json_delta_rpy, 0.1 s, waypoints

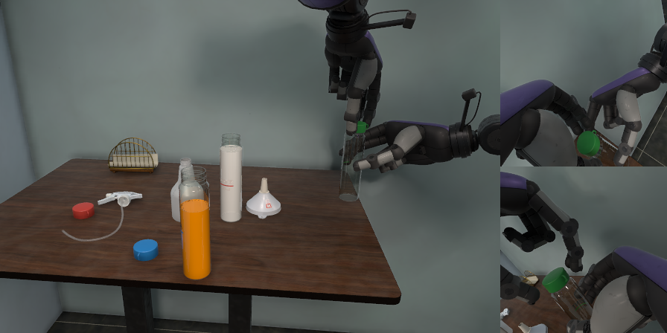R 686 -78 116, 46 78 -42, 86 -50 0, 46, tips 26 45 217, 41 117 219, 12 118 219, -18 75 98, -39 73 89. L 689 -70 221, 1 1 -100, -33 94 1, 67, tips 26 -35 218, 42 -129 220, 11 -129 220, -17 -71 115, -37 -68 104. Camera 172 771 451, 69 -63 -36, -67 -74 2

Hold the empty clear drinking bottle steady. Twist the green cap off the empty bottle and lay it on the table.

{"right": {"position": {"x": 0.2, "y": 0.3, "z": 0.2}, "rotation": {"roll": 0.1, "pitch": -0.1, "yaw": 0.0}, "grip": 0.19, "thumb": {"thumb_x": 2.9, "thumb_y": 36.0, "thumb_z": -11.1}, "index": {"index_x": -1.7, "index_y": -16.9, "index_z": -4.4}, "middle": {"middle_x": -0.9, "middle_y": -18.9, "middle_z": -6.9}, "ring": {"ring_x": 0.4, "ring_y": -0.1, "ring_z": -0.1}, "little": {"little_x": 0.8, "little_y": -0.1, "little_z": 0.2}}, "left": {"position": {"x": 0.7, "y": -0.1, "z": 0.3}, "rotation": {"roll": -0.8, "pitch": 0.1, "yaw": -14.7}, "thumb": {"thumb_x": -0.1, "thumb_y": -0.1, "thumb_z": 0.0}, "middle": {"middle_x": 0.0, "middle_y": 0.0, "middle_z": -0.1}, "ring": {"ring_x": -0.1, "ring_y": 0.4, "ring_z": -0.8}, "little": {"little_x": 0.0, "little_y": -0.4, "little_z": -0.3}}}
